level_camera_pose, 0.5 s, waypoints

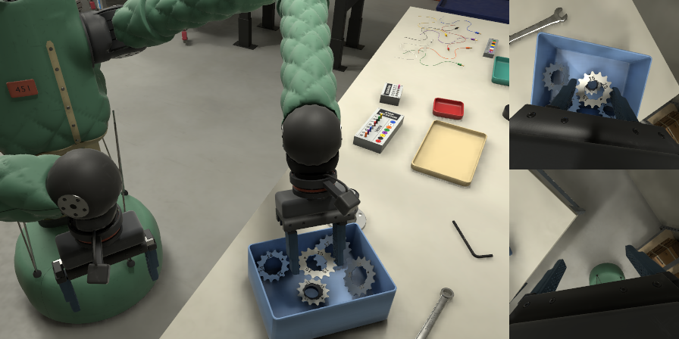R -209 607 451, 0 100 0, -88 0 -48, 110. L 102 600 496, 8 94 -33, -97 0 -24, 62. Camera 690, 0 64 77, 100 -1 0
R448652363500600500412500452110 L525650374508594467403500476062

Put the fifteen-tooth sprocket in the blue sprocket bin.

L526667374509594467403500476050
